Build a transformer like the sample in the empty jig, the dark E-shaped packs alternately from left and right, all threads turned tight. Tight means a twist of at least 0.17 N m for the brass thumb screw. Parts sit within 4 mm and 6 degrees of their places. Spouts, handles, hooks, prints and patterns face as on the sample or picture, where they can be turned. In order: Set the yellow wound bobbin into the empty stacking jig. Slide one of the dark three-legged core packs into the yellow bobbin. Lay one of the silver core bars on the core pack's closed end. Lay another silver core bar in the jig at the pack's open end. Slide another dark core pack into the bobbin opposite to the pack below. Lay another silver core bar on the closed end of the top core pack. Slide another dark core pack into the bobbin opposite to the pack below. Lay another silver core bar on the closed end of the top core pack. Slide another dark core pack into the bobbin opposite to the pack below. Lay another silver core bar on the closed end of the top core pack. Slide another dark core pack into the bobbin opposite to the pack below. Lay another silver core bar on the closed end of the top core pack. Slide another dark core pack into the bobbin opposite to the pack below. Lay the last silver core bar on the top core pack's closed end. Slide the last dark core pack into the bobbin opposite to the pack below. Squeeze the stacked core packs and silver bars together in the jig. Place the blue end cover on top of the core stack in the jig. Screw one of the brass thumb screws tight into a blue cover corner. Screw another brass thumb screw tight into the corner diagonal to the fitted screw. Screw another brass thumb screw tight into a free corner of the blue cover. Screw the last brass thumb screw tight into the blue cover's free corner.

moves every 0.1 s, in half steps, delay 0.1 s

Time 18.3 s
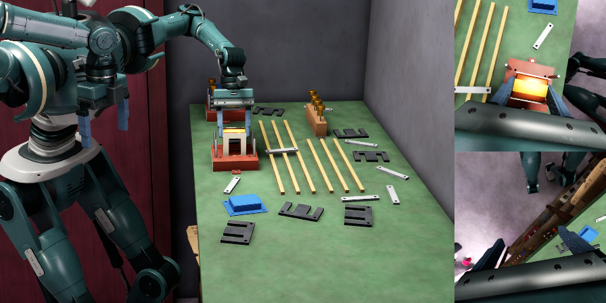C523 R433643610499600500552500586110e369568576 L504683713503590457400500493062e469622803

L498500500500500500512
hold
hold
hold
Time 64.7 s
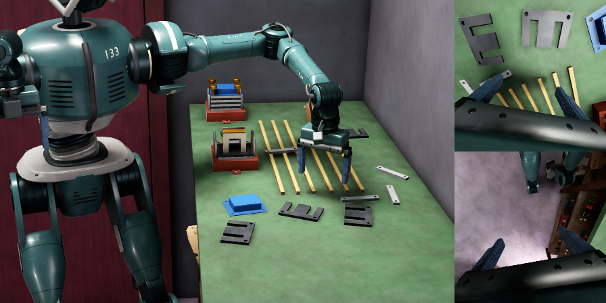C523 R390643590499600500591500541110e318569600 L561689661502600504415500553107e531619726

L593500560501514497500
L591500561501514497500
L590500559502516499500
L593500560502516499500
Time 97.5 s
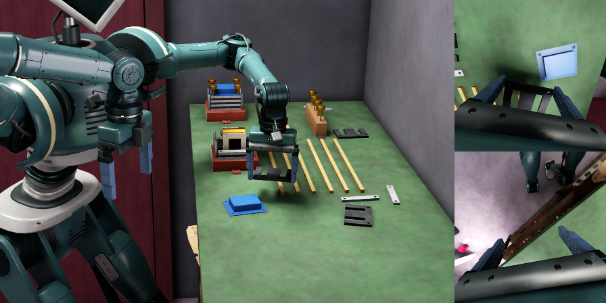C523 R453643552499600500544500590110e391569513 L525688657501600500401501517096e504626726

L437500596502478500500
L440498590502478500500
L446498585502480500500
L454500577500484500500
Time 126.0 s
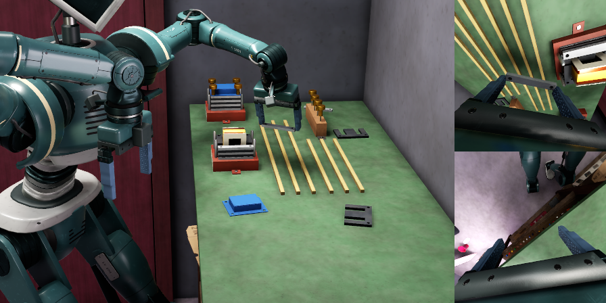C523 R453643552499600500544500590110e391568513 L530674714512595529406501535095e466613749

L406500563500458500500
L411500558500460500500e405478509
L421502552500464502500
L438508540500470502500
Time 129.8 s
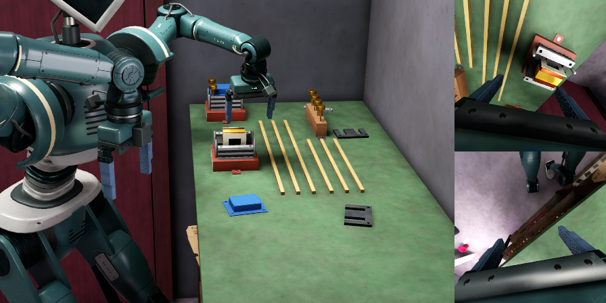C523 R452643552499600500544500590110e391568513 L515671715493596526404500472106e463612750

L565502419493470496500
L568502418493470494500
L567500420493470494500
L567500420495468497500
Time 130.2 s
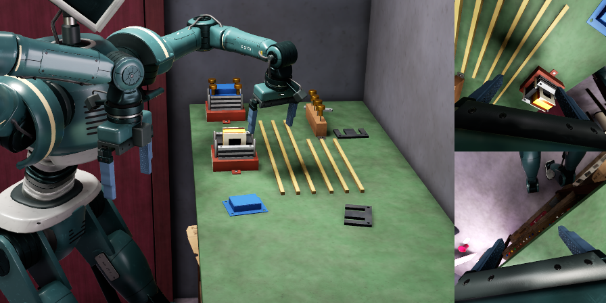C523 R453643552499600500544500590110e391568513 L529671698490598519413500451106e484619742

L567500420495468497500e577520441
L568502418493470494500e569512439
L567500420494470492500
L567500420496470493500
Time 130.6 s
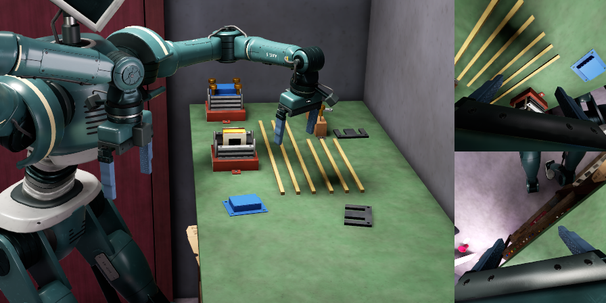C523 R453643552499600500544500590110e391568513 L545671679489599511428500430106e503624726

L569500420496470493500
L569502420496468493500
L569502420496468493500
L569500420496470493500
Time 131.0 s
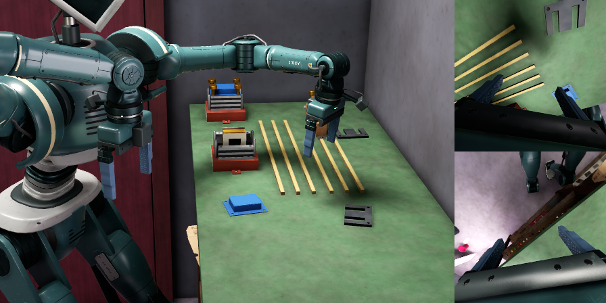C523 R453643552499600500544501590110e391568513 L558671664491599507444501417106e512626714

L569508420496470493500
L569524422496470491500
L568546424498470491500
L565566430498472491500
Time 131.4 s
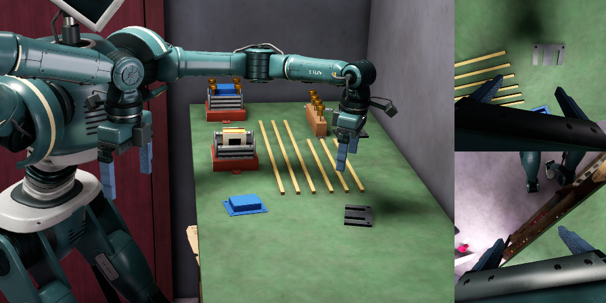C523 R453643552499600500544501590110e391568513 L573673647495600502464500407106e520627695

L554578439498476493500
L542582457500482494500
L527574474501490496500
L513558489501496496500
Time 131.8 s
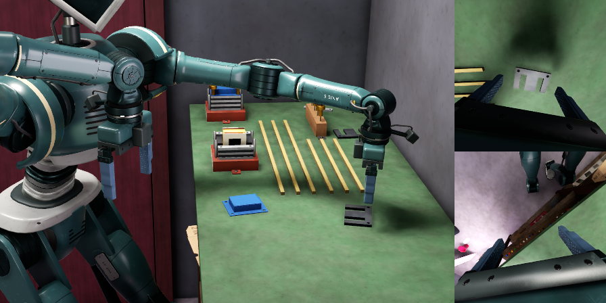C523 R453643552499600500544501590110e391568513 L584688634498600501481500402106e522632675

L504536499
L501516502
L500504502
hold
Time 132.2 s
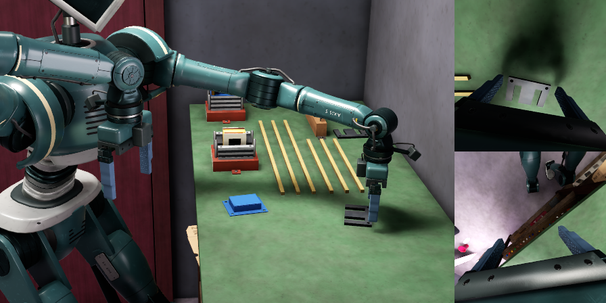C523 R453643552499600500544501590110e391568513 L586697633500600501483501401106e522635670

hold
L500510500
L498520500
L498524500
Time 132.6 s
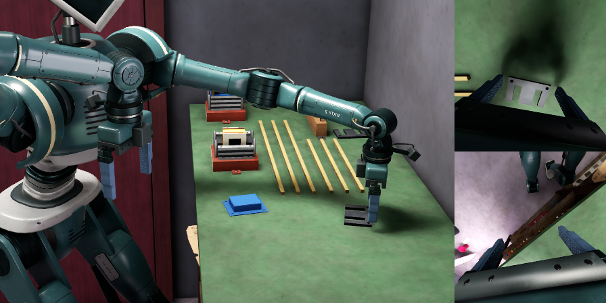C523 R452643552499600500544500590110e391568513 L585697633500600501483501401106e521635671

L500522502
hold
L500504500
hold
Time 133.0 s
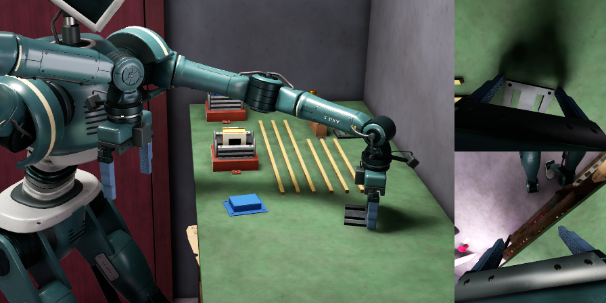C523 R453643552499600500544500590110e391568513 L585702633500600501483501401106e521637670

L500500498498500500476
hold
hold
hold
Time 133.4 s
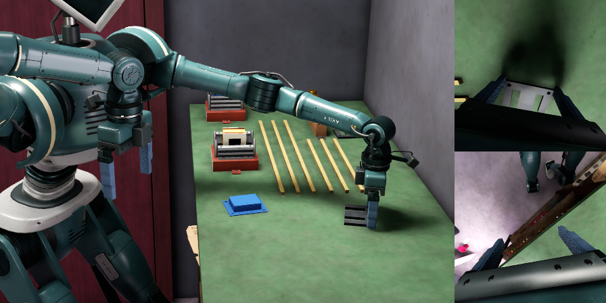C523 R453643552499600500544500590110e391568513 L585702633500600500483500401096e521637670

hold
hold
L500494502
L500482500
L500472500
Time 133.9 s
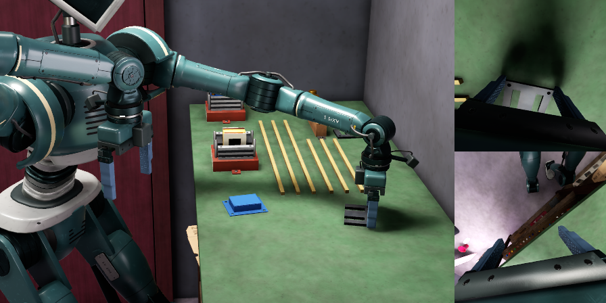C523 R453643552499600500544500590110e391568513 L585701633500600500483500401096e521637671

L500466500
L500472500
hold
hold
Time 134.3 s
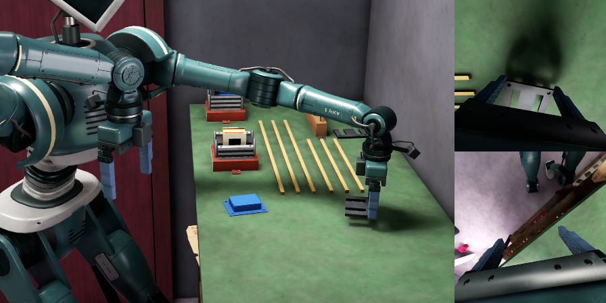C523 R453643552499600500544500590110e391568513 L585695633500600500483500401096e522635672

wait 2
B500501500
B497503498
B493508494
B488515489
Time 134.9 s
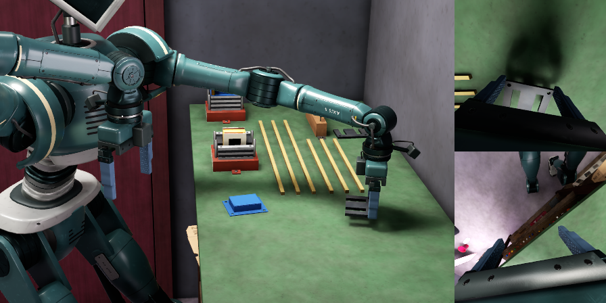C523 R452643552499600500544500590110e391568514 L585696633500600500483500401096e522635673

B483521484
B478527481
B475531478
B473534476
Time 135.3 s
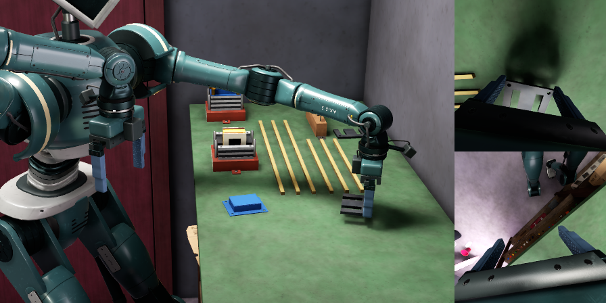C523 R447643561499600500548500588110e384568525 L583696636500600500479500402096e521635678

L500498502 B472535474
B471536473
B471537473
B472536474
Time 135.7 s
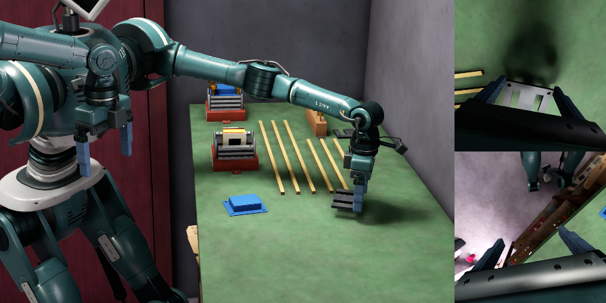C523 R436643579499600500555500583110e370568551 L578695642500600500470500404096e521635691

B474533476
B477529479
B480525482
B484519486
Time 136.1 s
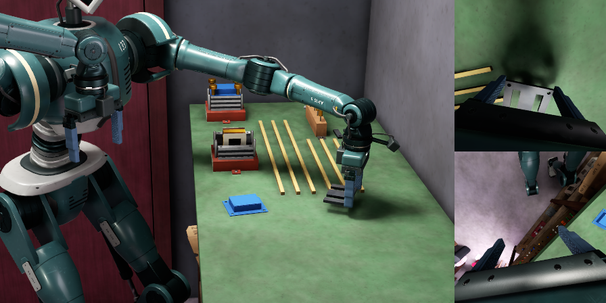C523 R430643593499600500560500580110e363568566 L576695647500600500465500406096e521635698

B489513490
B495507494
hold
B499501500
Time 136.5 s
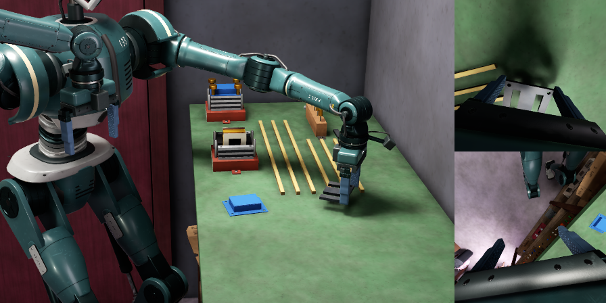C523 R427643600499600500563501578110e359568576 L575695650500600500462500408096e521635702

B499501500
B498502498
B497503497
B496504497
